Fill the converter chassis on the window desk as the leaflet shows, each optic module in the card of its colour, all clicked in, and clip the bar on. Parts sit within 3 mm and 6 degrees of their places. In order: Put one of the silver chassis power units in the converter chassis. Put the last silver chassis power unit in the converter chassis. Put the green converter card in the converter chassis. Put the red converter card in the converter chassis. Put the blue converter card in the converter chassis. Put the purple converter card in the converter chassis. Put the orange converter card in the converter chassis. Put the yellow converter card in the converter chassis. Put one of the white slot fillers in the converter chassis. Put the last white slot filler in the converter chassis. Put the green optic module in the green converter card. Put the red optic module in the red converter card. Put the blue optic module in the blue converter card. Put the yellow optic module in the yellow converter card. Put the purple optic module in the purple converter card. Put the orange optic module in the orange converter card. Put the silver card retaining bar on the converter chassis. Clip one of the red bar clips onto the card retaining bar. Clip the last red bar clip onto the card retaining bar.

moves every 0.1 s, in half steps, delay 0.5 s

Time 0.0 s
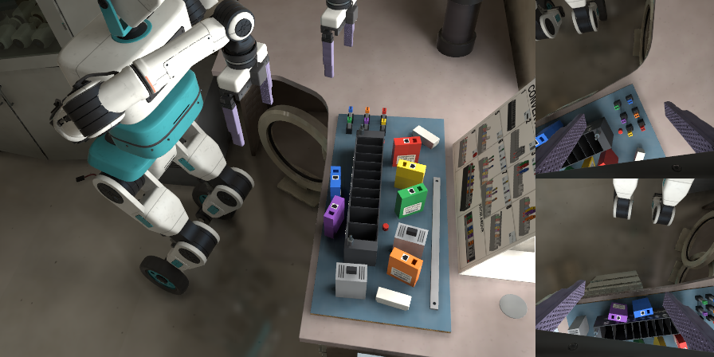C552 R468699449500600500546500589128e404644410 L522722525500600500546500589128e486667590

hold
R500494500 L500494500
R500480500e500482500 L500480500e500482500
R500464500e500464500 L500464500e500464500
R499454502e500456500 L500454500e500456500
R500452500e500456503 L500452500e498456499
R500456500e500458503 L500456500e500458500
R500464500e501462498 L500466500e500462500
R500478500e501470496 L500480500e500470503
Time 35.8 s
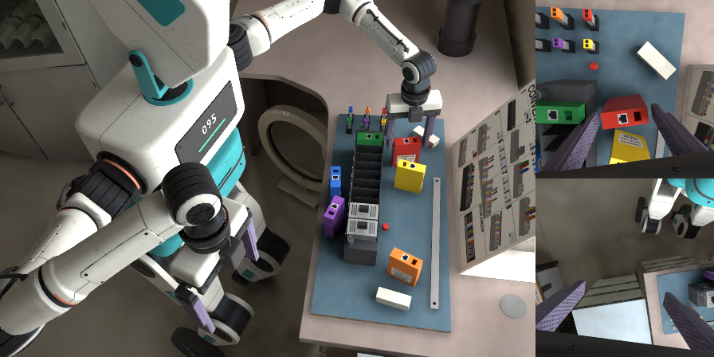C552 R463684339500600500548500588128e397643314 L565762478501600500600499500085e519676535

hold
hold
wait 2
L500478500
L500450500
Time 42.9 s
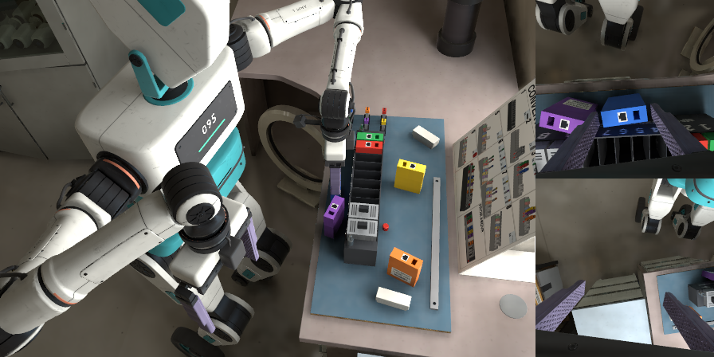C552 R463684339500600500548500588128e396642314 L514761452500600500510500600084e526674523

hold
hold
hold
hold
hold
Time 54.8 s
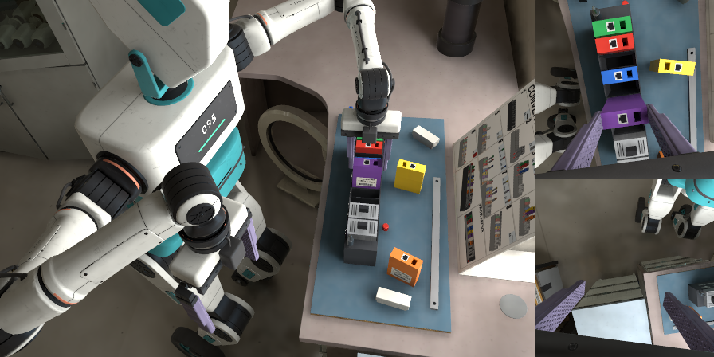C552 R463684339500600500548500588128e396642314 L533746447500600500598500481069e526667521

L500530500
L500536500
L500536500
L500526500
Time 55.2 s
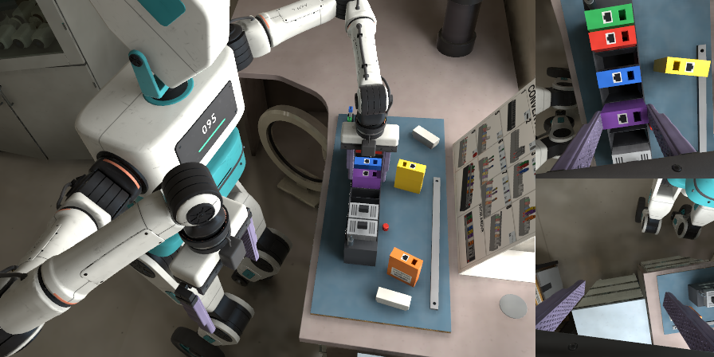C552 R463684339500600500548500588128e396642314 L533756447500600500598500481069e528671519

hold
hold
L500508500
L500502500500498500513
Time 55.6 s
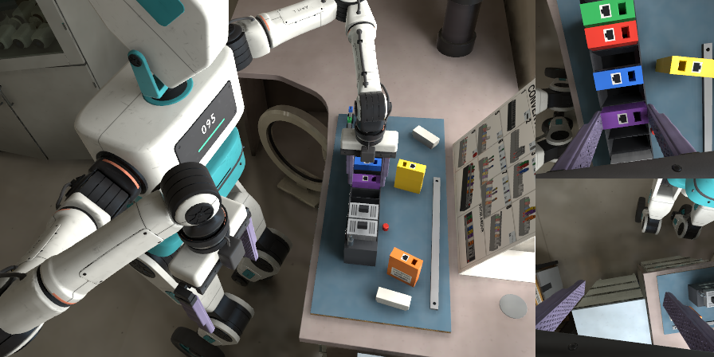C552 R462684339500600500548500588128e396642314 L533760447500600500598500481069e528672519

L500500500
hold
hold
hold
hold
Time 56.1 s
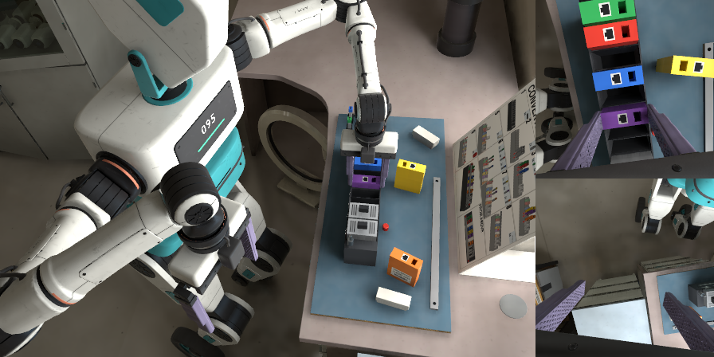C552 R462684339500600500548500588128e396642314 L533761447500600500598500481069e528672519

hold
L500500500500500500500
hold
hold
L502478494
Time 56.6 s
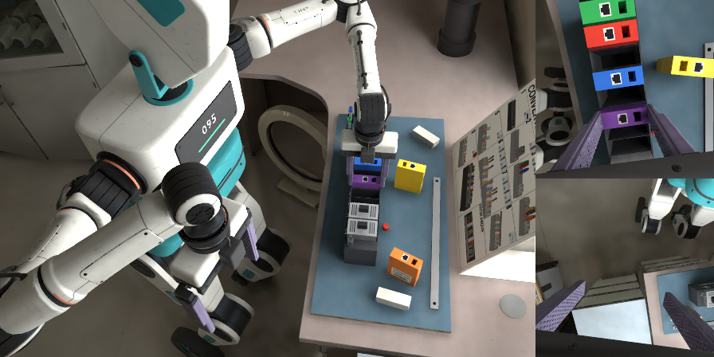C552 R463684339500600500548500588128e396642314 L533761447500600500598500482073e528672519

L504454483500504500503
L512444458500510500500
L520446433500514500500
L525456414500516500500
L526468404500518500500e518480403
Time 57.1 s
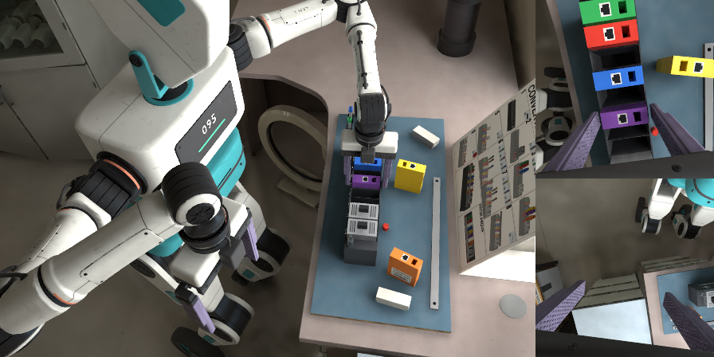C552 R463684339500600500548500588128e396642314 L533760447500600500598500482082e528672519

L527482400500520500500
L528490398498522499500
L528500398498520499500
L529506399498520499500
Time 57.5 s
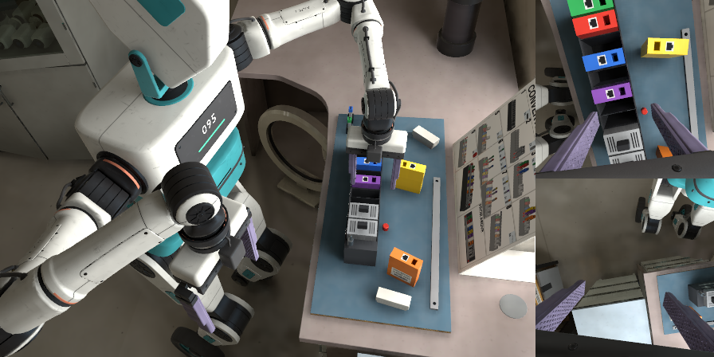C552 R463684339500600500548500588128e396642314 L537748436500600500597500474085e530668512

L528516401498520499500
L527524408498518499500
L521532431497514497500e481520429
L513534459498508496500
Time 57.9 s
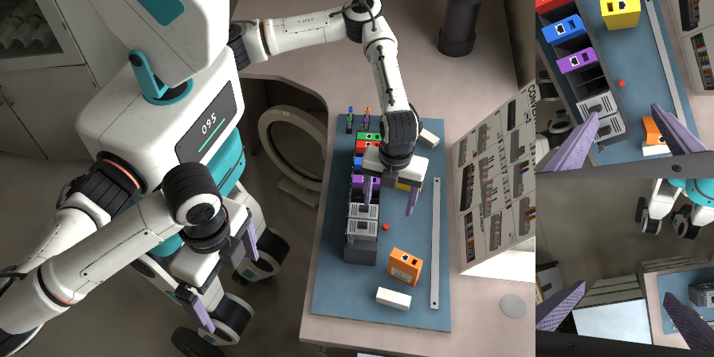C552 R463684339500600500548500588128e396642314 L542745413500600500591501459085e533666490

L508522484
L504508495498502499500
hold
hold
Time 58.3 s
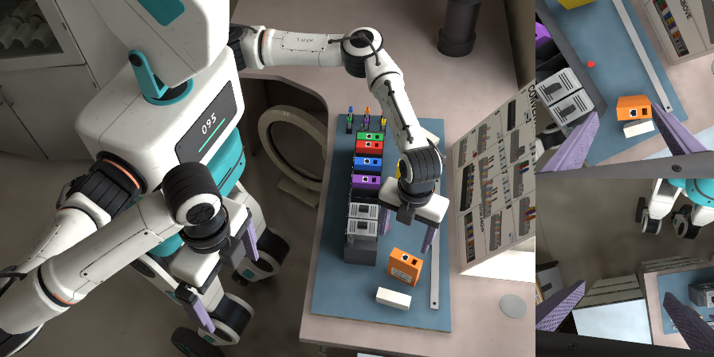C552 R463684339500600500548500588128e396642314 L548749391499600500584501446085e529672463

L500520500
L500540500
L500546500
L503538500
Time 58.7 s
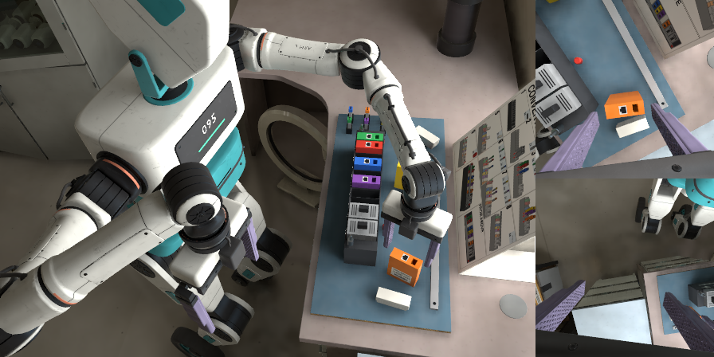C552 R463684339500600500548500588128e396642314 L549752389500600500583500444085e528673460

L500522500
L500508500
hold
L500500500500500500471
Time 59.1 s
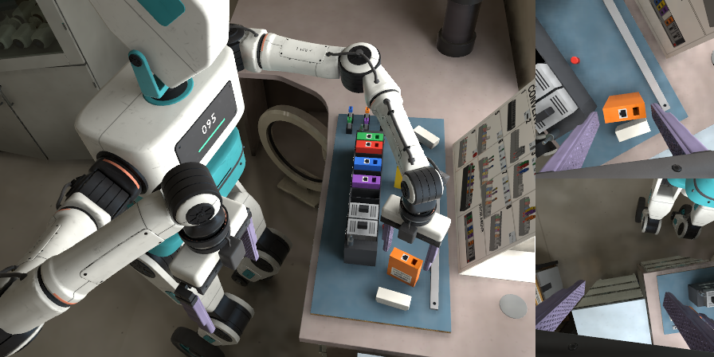C552 R463684339500600500548500588128e396642314 L549759389500600500583500444085e528677460

hold
hold
hold
hold
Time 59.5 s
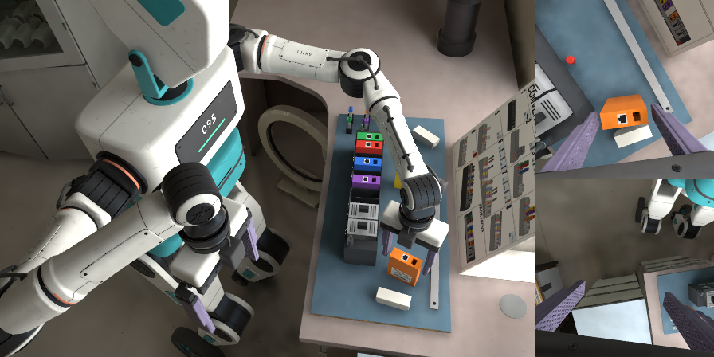C552 R463684339500600500548500588128e396642314 L549762389500600500583500444085e528679460

hold
hold
hold
L500478500
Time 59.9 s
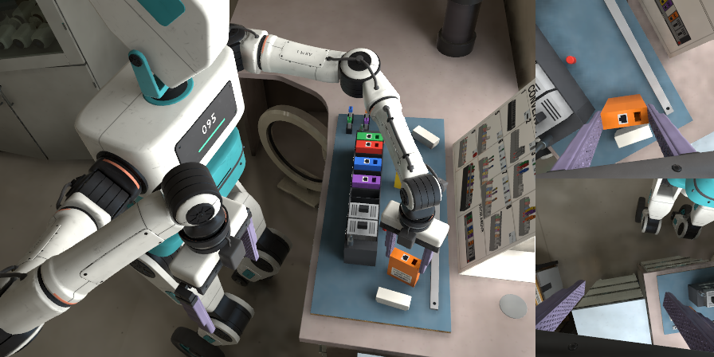C552 R463684339500600500548500588128e396642314 L549762389500600500583500444069e528679460

L500452500
L500424503500498500500e502456510
L495408509e503446515
L489404525500494500500e508448530
L481412541500488500500e510448550
L474426559500484500500
L468438572502480501500
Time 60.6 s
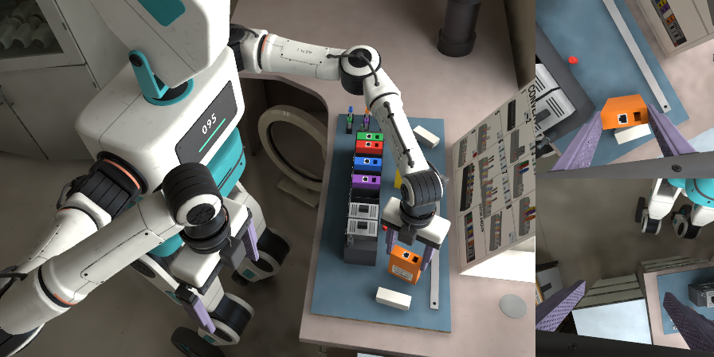C552 R463684339500600500548500588128e396642314 L549755389500600500583500444069e529674461

L465454583500478503500
L461468587500476503500
L460482592503476503500e498482590
L461496590503476503500e493488586
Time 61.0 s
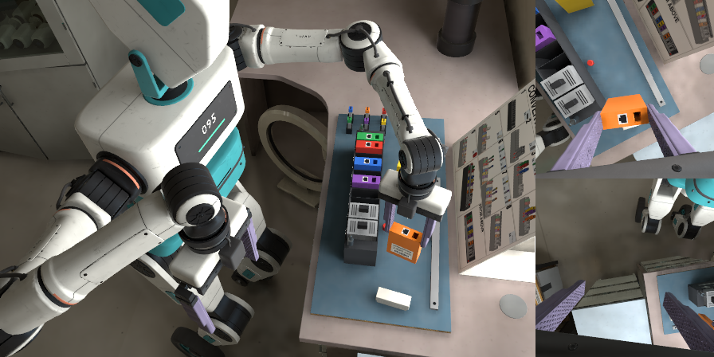C552 R463684339500600500548500588128e396642314 L546735396501600499587499450069e531662472

L463518581502478501500e493504580
L469536571502480501500e493516567
L480542546502486501500e497518541
L489540522500494503500e500518518
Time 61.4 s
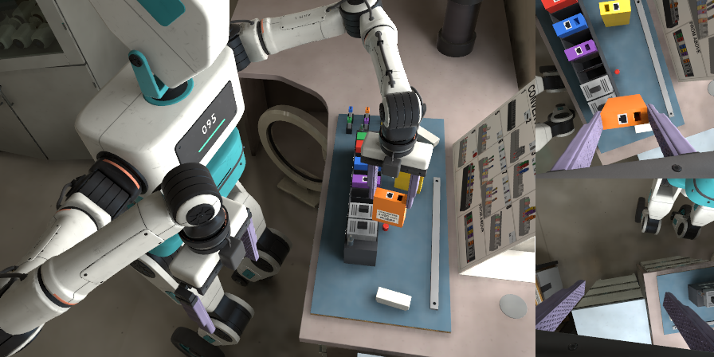C552 R463684339500600500548500588128e396642314 L540726411501600499593498463069e532658487

L495526509
hold
hold
hold
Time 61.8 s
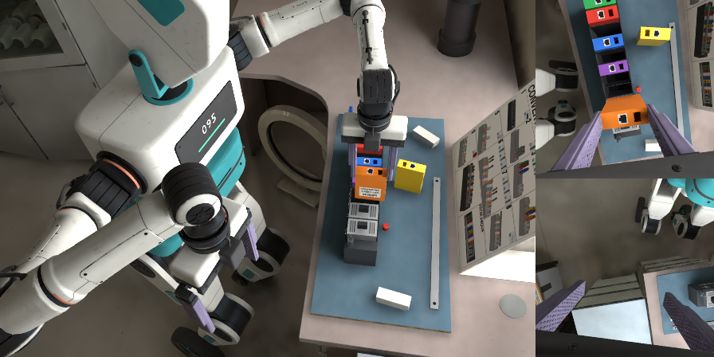C552 R463684339500600500548500588128e396642314 L532729429501600499598498479069e530658505

L500520500
L500538500
L500538500
L500530500
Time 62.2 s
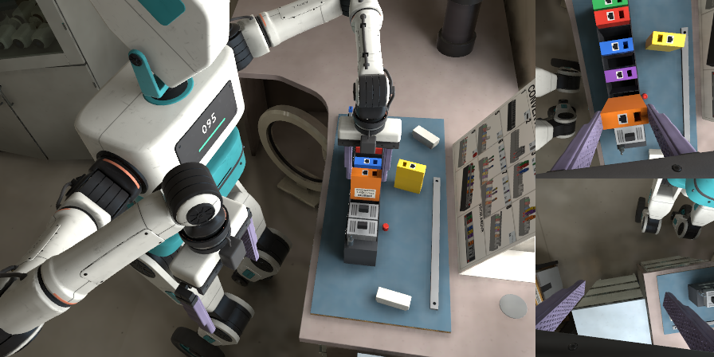C552 R463684339500600500548500588128e396642314 L530735432500600500598500482069e530661508

L500536500
L500548500
L500558500e504520495
L500560500e504518493
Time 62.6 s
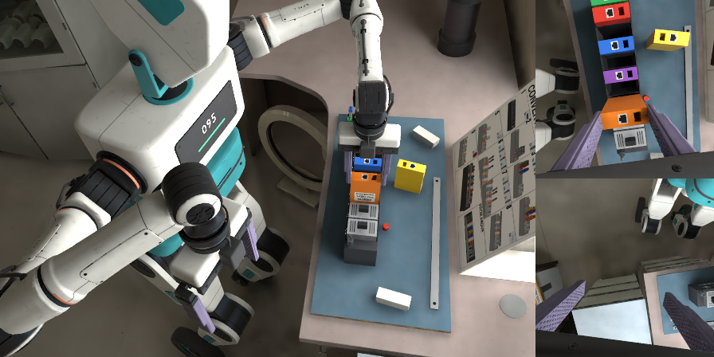C552 R463684339500600500548500588128e396642314 L531741432500600500598500482069e531664507

L501548498
L500538500
L502536501
L502540501
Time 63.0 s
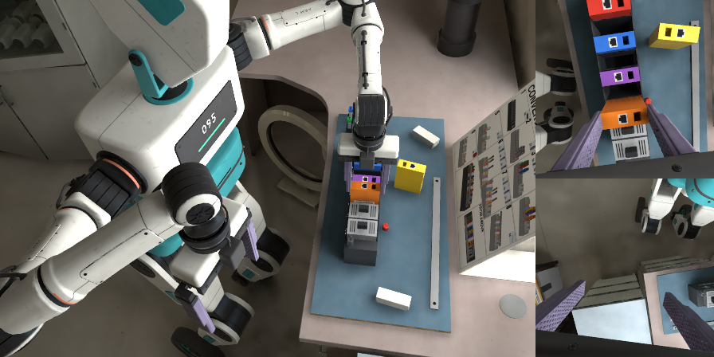C552 R463684339500600500548500588128e396642314 L531750432500600500598500482069e531667506

L502530501
hold
hold
hold
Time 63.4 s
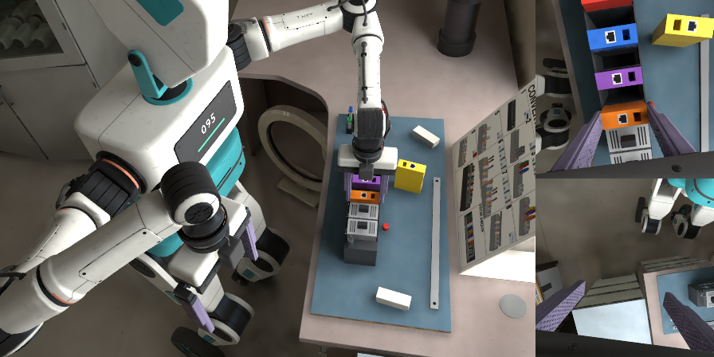C552 R462684339500600500548500588128e396642314 L531759432500600500598500482069e532671505

L502508501
L502502501500500500513
hold
L502500501
hold
L500500500
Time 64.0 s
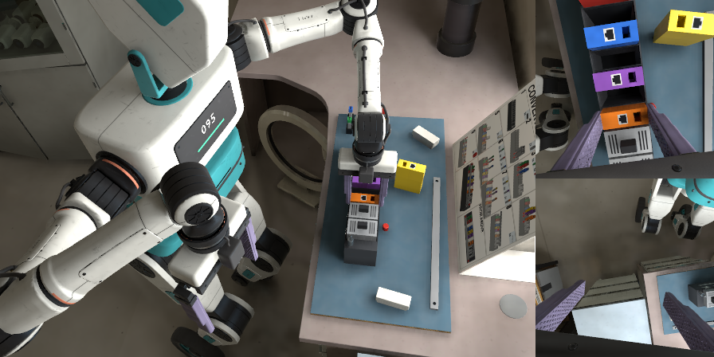C552 R462684339500600500548500588128e396642314 L531761432500600500598500482069e532672504

hold
hold
hold
L503478503500490500500
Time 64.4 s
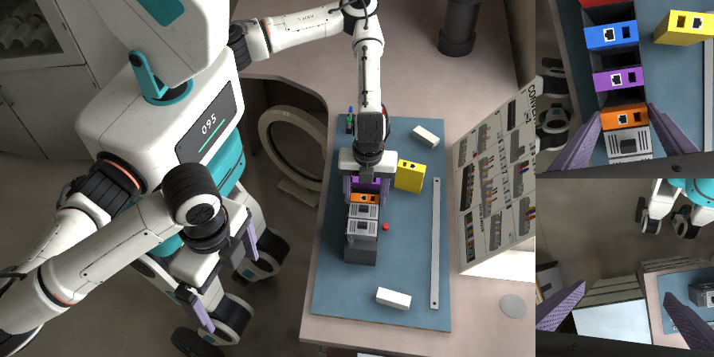C552 R462684339500600500548500588128e396642314 L531761432500600500598500482082e532672505

L508456506500478500503
L518452513500456500500
L526462519500434500500e492480525
L530472523500424500500e492482522
L530480523500424500500
L530486520502424501500
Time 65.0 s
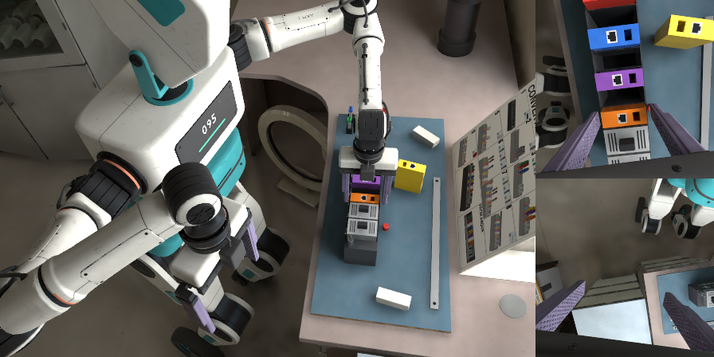C552 R463684339500600500548500588128e396642314 L531756433500600499599500490082e532670506

L532488521502424501500
L530492523500424500500
L529494522500424500500e494496516
L529496522500424500500e494492513
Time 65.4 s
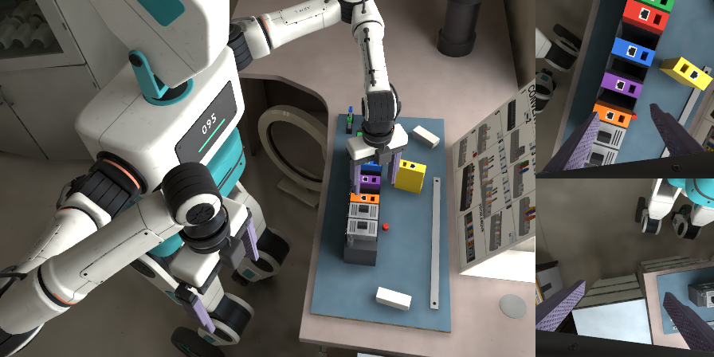C552 R463684339500600500548500588128e396642314 L537750437501600499593500536082e530667510

L530498520500424500500e494492513
L532498521500424500500
L530500523500424500500
L529502522500424500500
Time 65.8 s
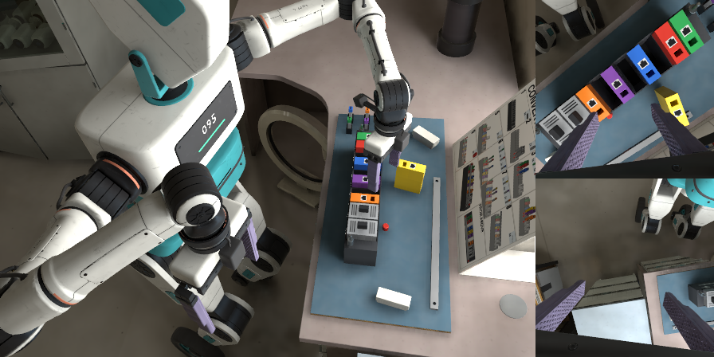C552 R463684339500600500548500588128e396642314 L544747442500600500552500585085e529667515

L530502523500426500500
L530504523500426500500
L529506522500424500500e498500506
L530510520501424498500e499496502
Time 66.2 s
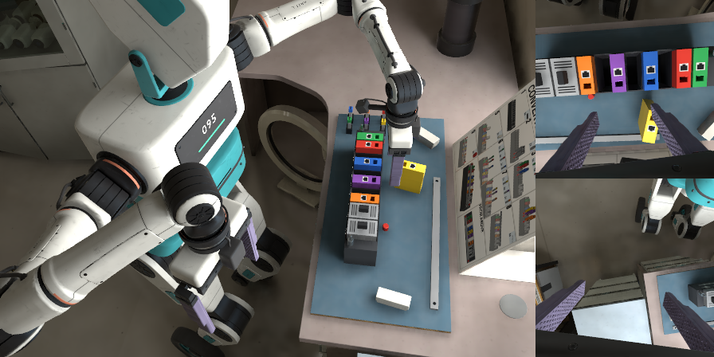C552 R463684339500600500548500588128e396642314 L551747447500600500496500600085e528666518

L530512520501426498500e500500500
L526518519500436500500e499506504
L520522517500448500500e500510503
L511516509500470500500e501504498
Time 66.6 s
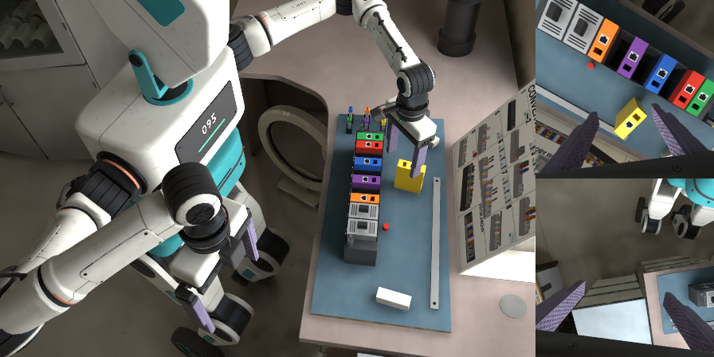C552 R463684339500600500548500588128e396642314 L557748452500600500442500581085e527667520

hold
hold
hold
L500522500
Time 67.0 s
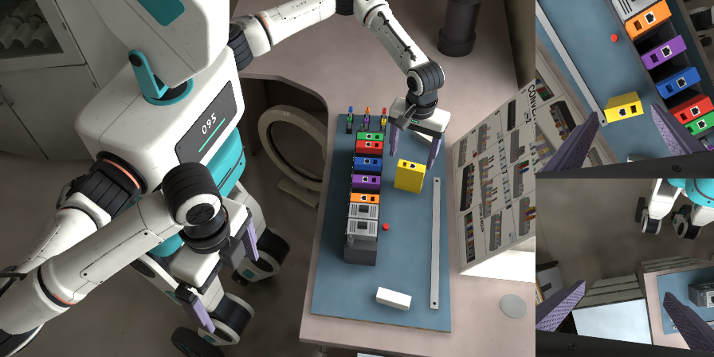C552 R463684339500600500548500588128e396642314 L563751456500600500410500544085e527668520

L500542500
L500546500500502500500
L500536500
L500520500
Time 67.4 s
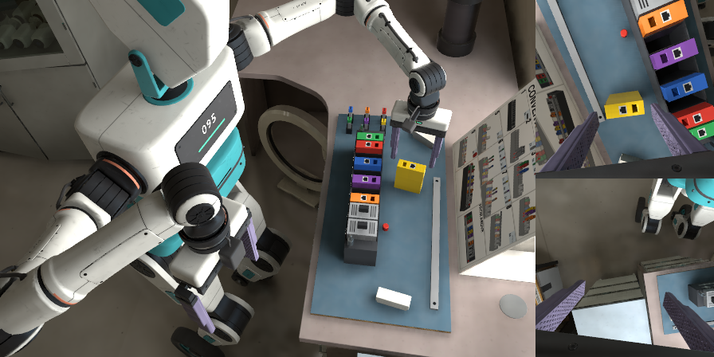C552 R463684339500600500548500588128e396642314 L564752456500600500409500540085e527668520

hold
hold
L500500500500500500471
hold
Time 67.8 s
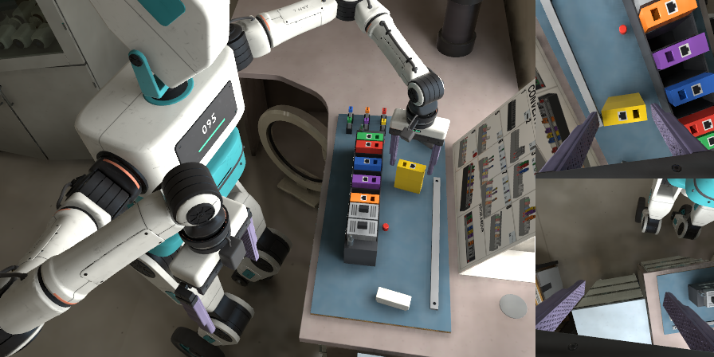C552 R463684339500600500548500588128e396642314 L564761456500600500409500541085e528672519

hold
hold
hold
hold
L500474500
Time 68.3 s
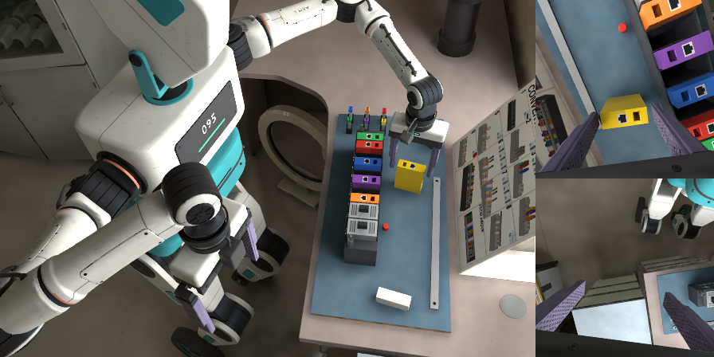C552 R463684339500600500548500588128e396642314 L564762456500600500409500541082e528672519

L500446500500502500500
L496418499498512499500
L488406498500528500500e490464512
L483418499500550500500e490468512
L476438498502568501500e492480509
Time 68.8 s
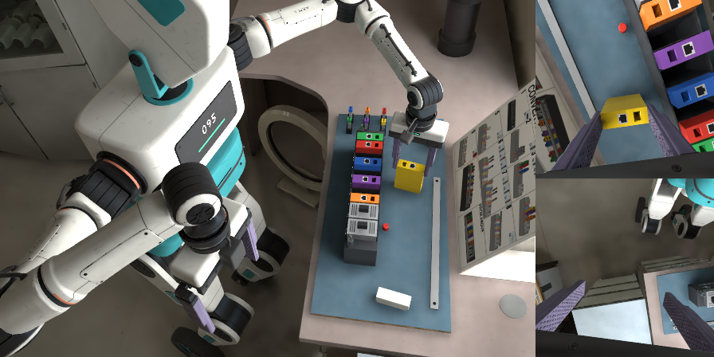C552 R463684339500600500548500588128e396642314 L563761456500600500409499541069e528672519

L473454498502576501500e494486508
L473464498500578500500e494488508
L473470498500578500500
L473474498500576500500
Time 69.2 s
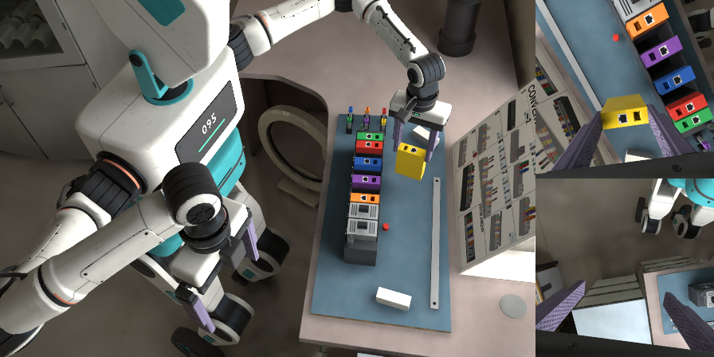C552 R462684339500600500548500588128e396642314 L561742456500600499420501560069e526665522

L473476498500576500500
L473480498502578501500
L474482497500578500500
L473486498500578500500e496494505
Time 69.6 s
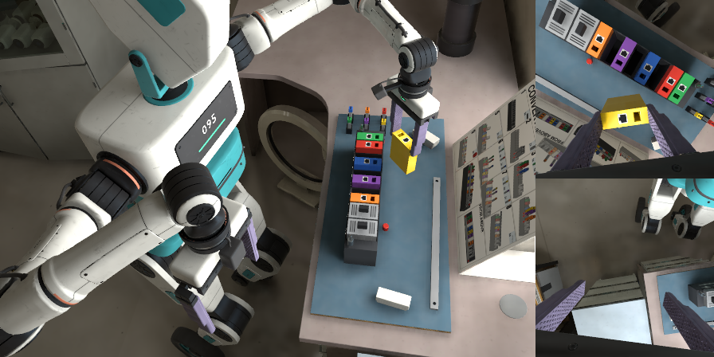C552 R463684339500600500548500588128e396642314 L555733456500600500467500595069e524663524

L473488498500576500500e496494505
L473490498500576500500e497498503
L473492498502578501500e499500502
L473496498502578501500e499498502
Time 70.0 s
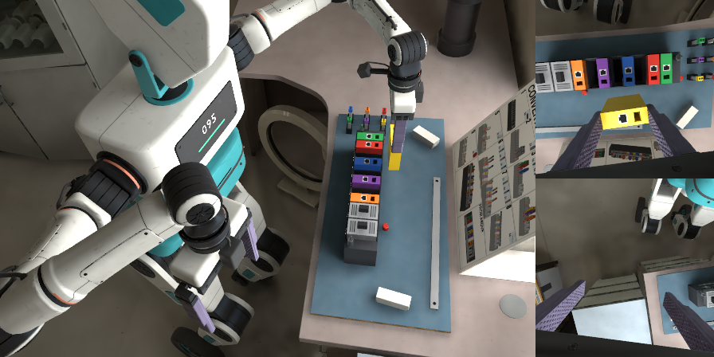C552 R463684339500600500548500588128e396642314 L550729455500600500526500597069e523663526

L473500498500576500500
L474504499500576500500
L474512499500578500500
L476522498500574500500
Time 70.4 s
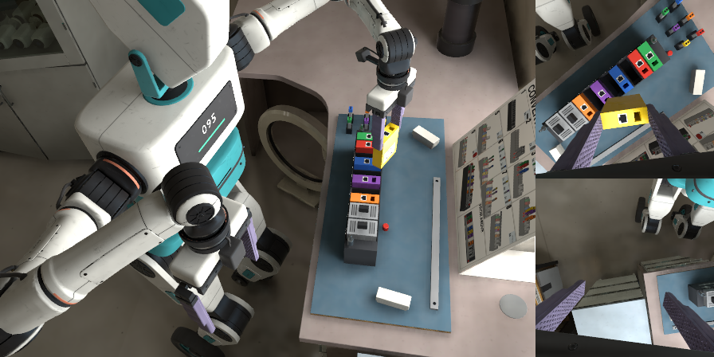C552 R463684339500600500548500588128e396642314 L544727455500600500575500566069e522662527

L481534497500556500500
L486540498500536500500
L493528499500518500500
hold
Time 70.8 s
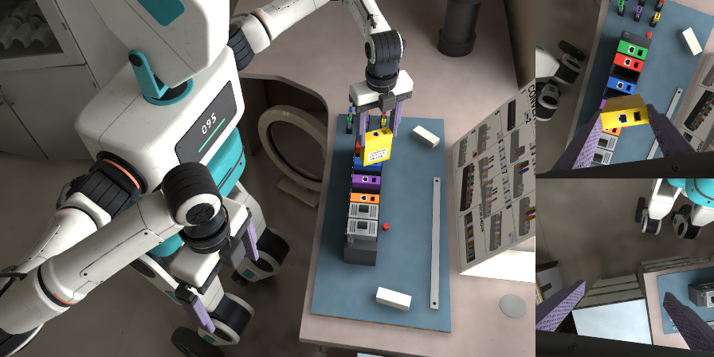C552 R463684339500600500548500588128e396642314 L538728455500600500599500512069e522663528

hold
hold
L500518500e500500500
L500538500e501504498
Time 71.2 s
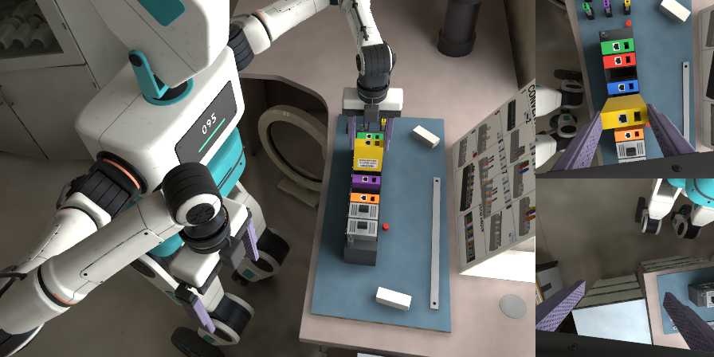C552 R463684339500600500548500588128e396642314 L535735454500600500598500482069e523666528

L500538500
L500530500
L498536499
L500548500
L500558500
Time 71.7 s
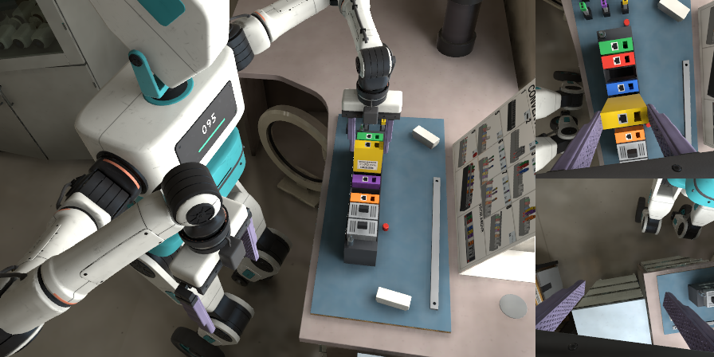C552 R463684339500600500548500588128e396642314 L535737454500600500598500482069e523667528

L500560500
L500548500
L500536500
L500536500
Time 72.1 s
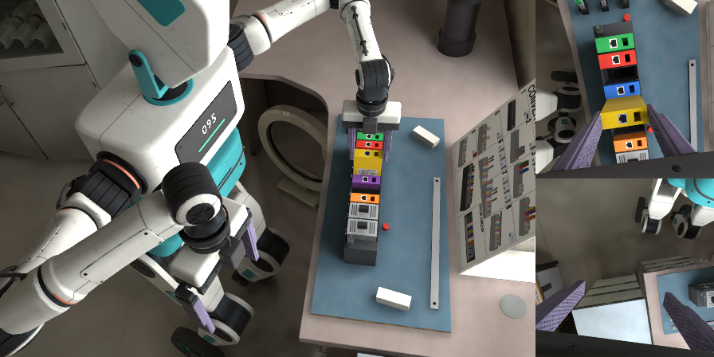C552 R463684339500600500548500588128e396642314 L535747454501600500598499482069e523670528

L500540500
L500528500
hold
hold
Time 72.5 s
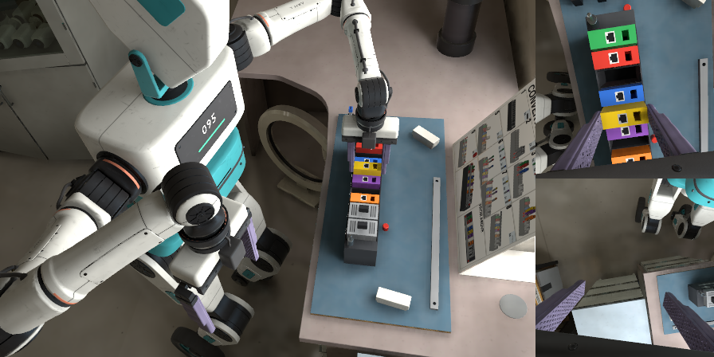C552 R462684339500600500548500588128e396642314 L535757454501600500598499482069e524673527

L502508501
L500502500498500499513
L500500500
L500500500500500500500
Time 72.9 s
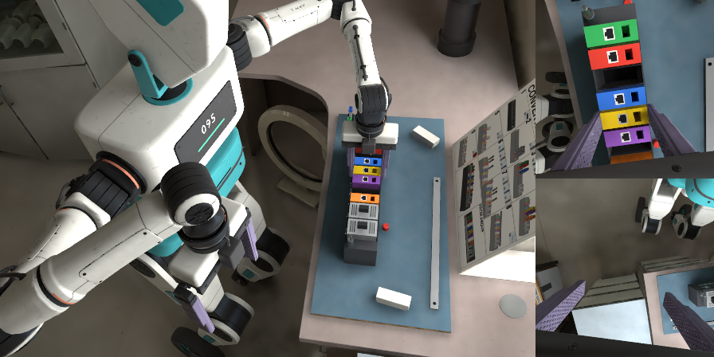C552 R462684339500600500548500588128e396642314 L535761454500600500598500482070e525675526

hold
hold
hold
hold
hold
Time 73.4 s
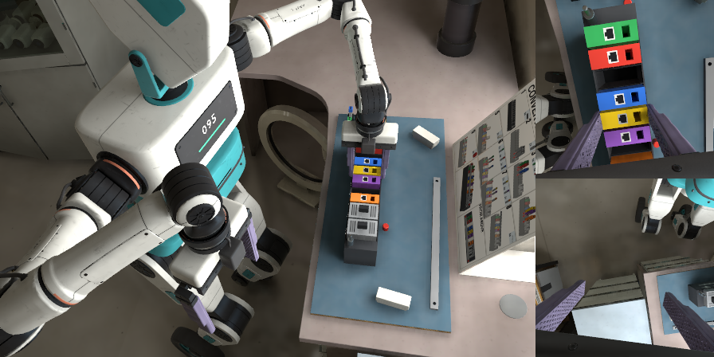C552 R463684339500600500548500588128e396642314 L535761454500600500598500482075e525675526

L501480496e500486500
L502458486500500500510e504478493
L502444463500502500500e513476472
L506440440500504500500e522474446
L506450421500506500500e527474424
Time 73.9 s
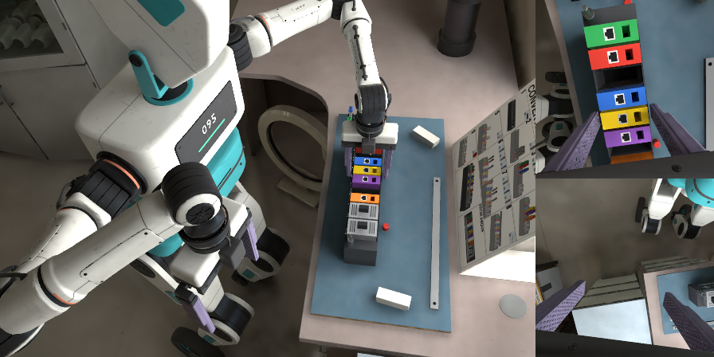C552 R463684339500600500548500588128e396642314 L535761454500600500598500481082e525675526

L506464409500506500500
L507478404500506500500
L508486400500508500500
L508496400500508500500
